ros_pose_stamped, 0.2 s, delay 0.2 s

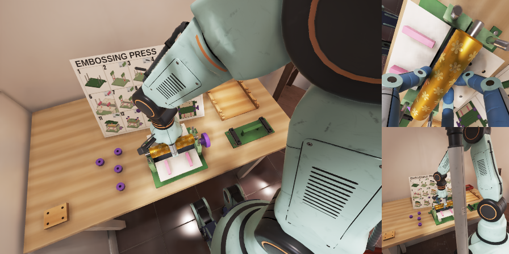R 296 155 95, 0 -4 -100, 100 -1 0, 30, tips 0 -31 147, 13 13 143, -13 14 143. Base. Head -22 60. Camera 39 185 642, 46 -19 -87, -37 -93 0
pose: {position: {x: 0.2961, y: 0.1546, z: 0.0951}, orientation: {x: 0.709, y: 0.705, z: -0.013, w: 0.012}}
gripper: {position: 0.0299}
thumb: {thumb_x: 0.0000, thumb_y: -0.0313, thumb_z: 0.1468}
index: {index_x: 0.0130, index_y: 0.0134, index_z: 0.1430}
middle: {middle_x: -0.0132, middle_y: 0.0135, middle_z: 0.1430}
base: {forward: 0.0000, left: 0.0000, turn_left: 0.000}
head: {pan: -0.383, tilt: 1.048}

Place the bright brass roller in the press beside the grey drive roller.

pose: {position: {x: 0.2962, y: 0.1548, z: 0.0834}, orientation: {x: 0.709, y: 0.705, z: -0.013, w: 0.012}}
gripper: {position: 0.0150}
thumb: {thumb_x: 0.0000, thumb_y: -0.0159, thumb_z: 0.1415}
index: {index_x: 0.0093, index_y: 0.0055, index_z: 0.1401}
middle: {middle_x: -0.0094, middle_y: 0.0056, middle_z: 0.1400}
base: {forward: -0.0001, left: 0.0000, turn_left: 0.000}
head: {pan: -0.382, tilt: 1.046}
